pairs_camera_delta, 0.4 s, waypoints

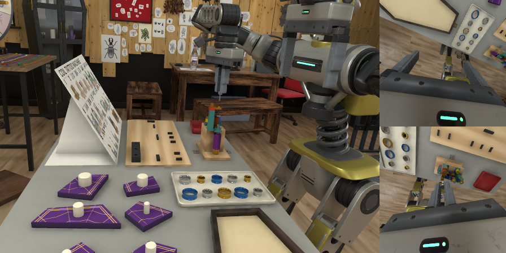R 93 -114 925, -7 95 30, -60 -28 75, 11. L 212 -94 562, -7 95 30, -35 -31 89, 110. Base. Camera 383, 7 -95 -30

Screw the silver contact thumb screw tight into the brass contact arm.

R: position x=+0 y=+7 z=+2 rotation rx=+0.1 ry=-1.2 rz=-0.3 grip=-11 | L: position x=+0 y=+0 z=+0 | base forward=+0 left=+0 turn_left=+0.0
